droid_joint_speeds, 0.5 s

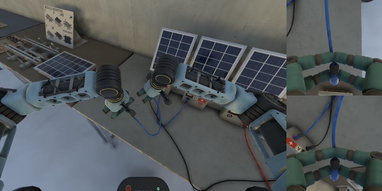R joints 67 29 -69 112 58 -92 -51, 478 -30 1037, 34 16 -93, -57 82 -6, 0, tips 19 -4 106, 19 5 106, -19 13 108, -19 -12 107. L joints 74 39 -76 126 67 -100 38, 407 98 1032, 25 3 -97, -70 70 -16, 0, tips 19 4 106, 19 -5 106, -19 -12 107, -19 12 107. Torso joints 765. Base. Head 0 51. Camera 130 0 1459, 63 0 -78, 0 -100 0

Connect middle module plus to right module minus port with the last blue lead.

[-0.33, 0.43, 0.20, 0.59, -0.25, 0.08, 0.93, 1.00, 0.000, 0.000, 0.000, 0.000, 0.000, 0.000, 0.000, 0.000, 0.000, 0.000, 0.000, 0.000, 0.25, -0.23, -0.25, -0.19, -0.06, -0.02, -1.13, 1.00, 0.000, 0.000, 0.000, 0.000, 0.000, 0.000, 0.000, 0.000, 0.000, 0.000, 0.000, 0.000, 0.000, 0.000, 0.000, 0.000, 0.00, 0.00]
